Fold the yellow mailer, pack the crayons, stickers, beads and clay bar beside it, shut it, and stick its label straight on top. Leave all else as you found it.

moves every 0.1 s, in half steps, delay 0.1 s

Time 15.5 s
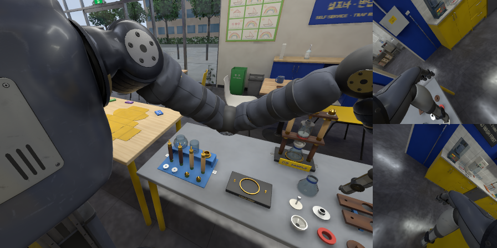C531 R519562198500600500580500440096t515488623i521606624m504606625r487607622l472604602e442520155 L587561284500600500420500559096t515512623i521394624m504394625r487393622l472396602e538560352

B559500501
B557500501
B556500501
B554500501
B551500501
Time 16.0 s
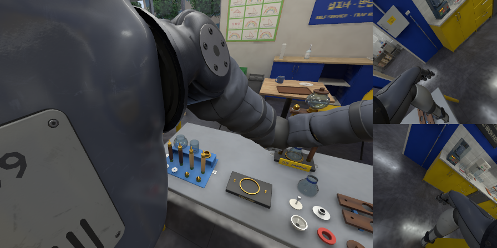C531 R545562179500600500581500441096t515488623i521606624m504606625r487607622l472604602e468520136 L614561265500600500419500559096t515512623i521394624m504394625r487393622l472396602e564560334

B548500501
B546500501
B543500500
B540500500
B538500500
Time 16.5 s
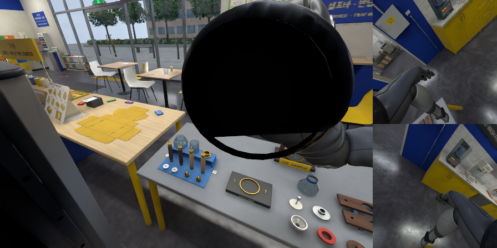C531 R566562164500600500581500441096t515488623i521606624m504606625r487607622l472604602e489520121 L634561250500600500419500559096t515512623i521394624m504394625r487393622l472396602e584560319

B535500501
B532500501
B529500500
B526500500
B523500500
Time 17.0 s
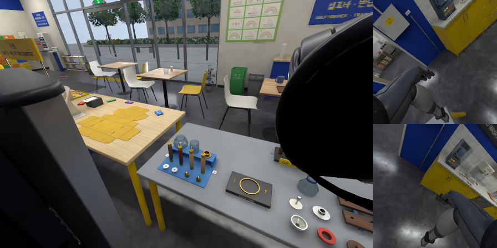C531 R581562153500600500581500441096t515488623i521606624m504606625r487607622l472604602e503520111 L649561240500600500419500559096t515512623i521394624m504394625r487393622l472396602e598560309

B520500501
B516500500
B513500500
B510500500
B507500500
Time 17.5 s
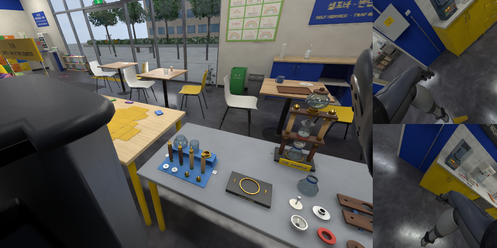C531 R589562148500600500581500441096t515488623i521606624m504606625r487607622l472604602e510520106 L657561234500600500419500559096t515512623i521394624m504394625r487393622l472396602e605560304

hold
B503500501
B508500502
B515500504
B524500506
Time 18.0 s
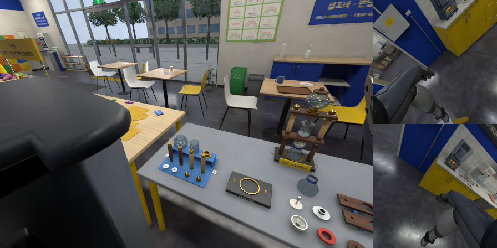C531 R591561147500600500581500441096t515488623i521606624m504606625r487607622l472604602e514520104 L659560233500600500419501558096t515512623i521394624m504394625r487393622l472396602e608560302

B532501508
B539501510
B546501510
B552501510
B557501512
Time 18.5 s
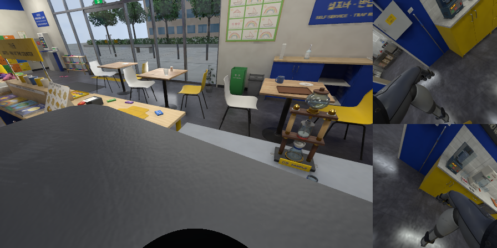C531 R612562138500600500583500444096t515488623i521606624m504606625r487607622l472604602e538520091 L677560227500600500417500555096t515512623i521394624m504394625r487393622l472396602e624560293

B561501514
B564501515
B567501515
B569501516
B569501516
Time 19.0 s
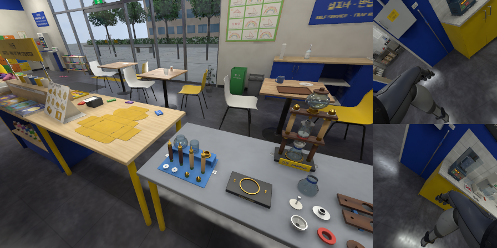C531 R647562124500600500586500449096t515488623i521606624m504606625r487607622l472604602e577520074 L706560217500600500414500551096t515512623i521394624m504394625r487393622l472396602e650560280

B568501516
B566501516
B564501515
B560501514
B556501513
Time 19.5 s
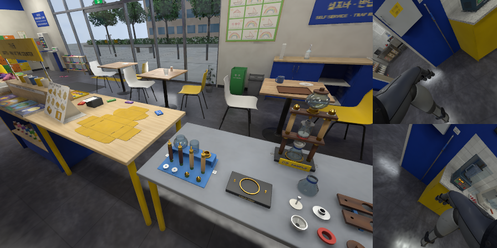C531 R685562112500600500589500455096t515488623i521606624m504606625r487607622l472604602e617520058 L738561209500600500411500545096t515512623i521394624m504394625r487393622l472396602e677560269

B550501512
B544501510
B537500508
B530500506
B522500505
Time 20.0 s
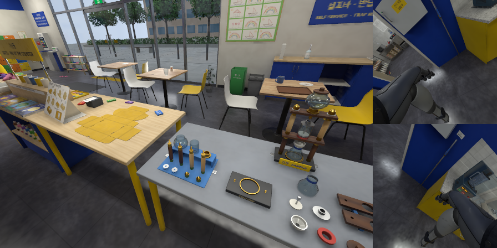C531 R710562106500600500591500458096t515488623i521606624m504606625r487607622l472604602e642520049 L760561204500600500409500542096t515512623i521394624m504394625r487393622l472396602e695560262

B514500504
B506500502
B503500503
B505500505
B510500509
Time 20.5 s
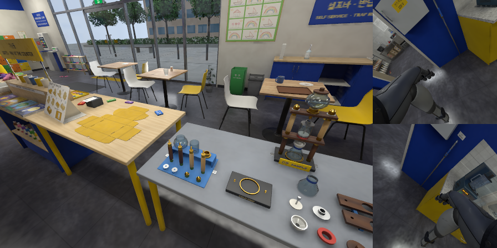C531 R716562105500600500591500459096t515488623i521606624m504606625r487607622l472604602e648520048 L764560204500600500409500540096t515512623i521394624m504394625r487393622l472396602e699560261

B514500512
B518500515
B523501517
B527501520
L500500503 B531501521
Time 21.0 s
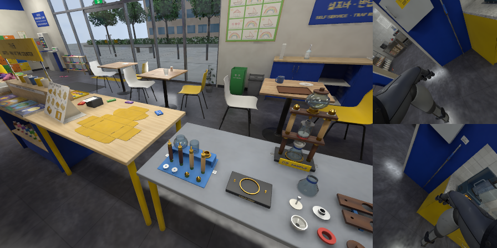C531 R729562107500600500594500465096t515488623i521606624m504606625r487607622l472604602e666520046 L771560209500600500406500535096t515512623i521394624m504394625r487393622l472396602e703560263

B534501524
B538501528
B542501532
R503500503 B546502535
B549502538
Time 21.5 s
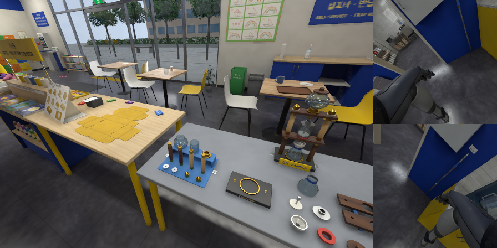C531 R755562113500600500597500475096t515488623i521606624m504606625r487607622l472604602e702520046 L786560219500600500403500525096t515512623i521394624m504394625r487393622l472396602e713560265

B552502538
B554502540
B557502544
B560503546
B563503548
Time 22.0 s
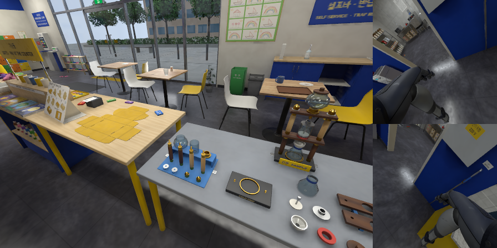C531 R792562128500600500600500491096t515488623i521606624m504606625r487607622l472604602e751520053 L805560237500600500400500509096t515512623i521394624m504394625r487393622l472396602e726560271

B565503549
B566503550
B568504552
R499500501 B569504553
B571504553
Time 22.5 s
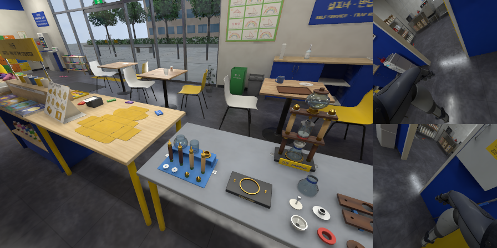C531 R833562153500600500599500511096t515488623i521606624m504606625r487607622l472604602e808520072 L824560263500600500401500489096t515512623i521394624m504394625r487393622l472396602e740560281

B572504553
L500500503 B572504554
B572504554
B573504555
B573504555
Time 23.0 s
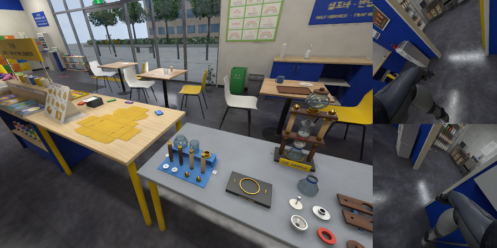C531 R871562189500600500595500532096t515488623i521606624m504606625r487607622l472604602e864520105 L839560295500600500405500468096t515512623i521394624m504394625r487393622l472396602e753560294

B573504555
B572504554
B571504553
B570504552
L497500500 B569504551
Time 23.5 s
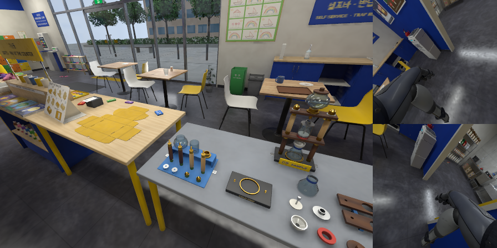C531 R900562233500600500586500552096t515488623i521606624m504606625r487607622l472604602e912520149 L846560329500600500415500448096t515512623i521394624m504394625r487393622l472396602e762560309

B567504550
B565504548
B563503545
B561503542
B559503542
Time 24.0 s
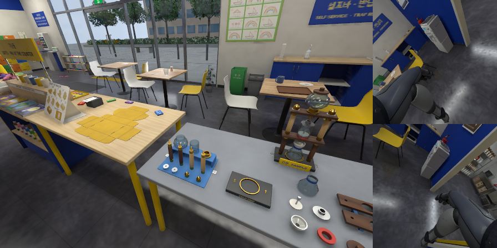C531 R918562278500600500574500568096t515488623i521606624m504606625r487607622l472604602e945520197 L846561361500600500426500432096t515512623i521394624m504394625r487393622l472396602e767560325

B556502540
B553502537
B550502536
B547502533
B543501529
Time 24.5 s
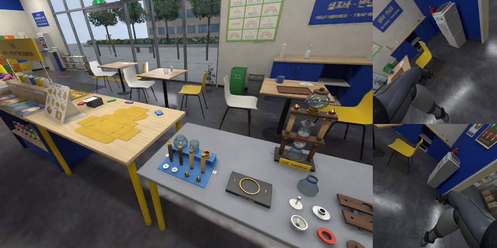C531 R925562316500600500562500579096t515488623i521606624m504606625r487607622l472604602e965520240 L841561387500600500439500421096t515512623i521394624m504394625r487393622l472396602e769560338

B540501527
L500498497 B536501525
R500498497 B533501522
B529500519
B525500516
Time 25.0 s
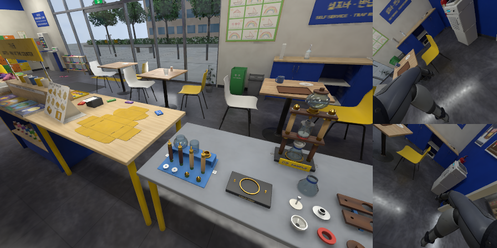C531 R927562343500600500553500585096t515488623i521606624m504606625r487607622l472604602e975520269 L836561404500600500447500415096t515512623i521394624m504394625r487393622l472396602e770560347

L503498497 B520500514
L502498496 B516500512
B512500509
B508500507
R500500497
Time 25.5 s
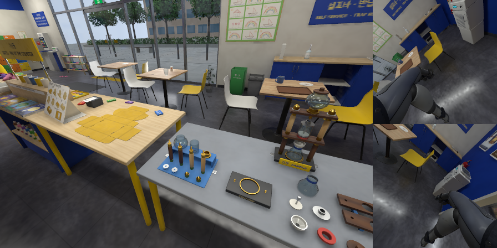C531 R928562355500600500549500587096t515488623i521606624m504606625r487607622l472604602e978520281 L834561412500600500451500413096t515512623i521394624m504394625r487393622l472396602e771560352

hold
hold
hold
hold
hold
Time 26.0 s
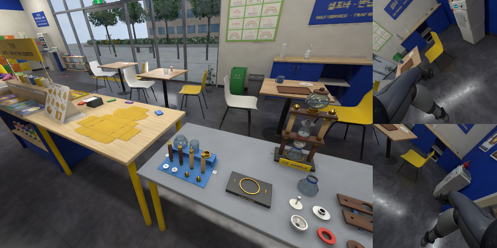C531 R928562355500600500549500587096t515488623i521606624m504606625r487607622l472604602e978520282 L834560412500600500452500413096t515512623i521394624m504394625r487393622l472396602e771560351

hold
hold
hold
hold
B502500501
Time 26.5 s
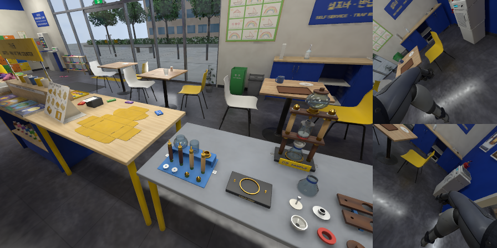C531 R928562355500600500549500587096t515488623i521606624m504606625r487607622l472604602e978520282 L833560412500600500452500412096t515512623i521394624m504394625r487393622l472396602e770560351

B506500503
B509500506
B513500508
B516500509
B519500510
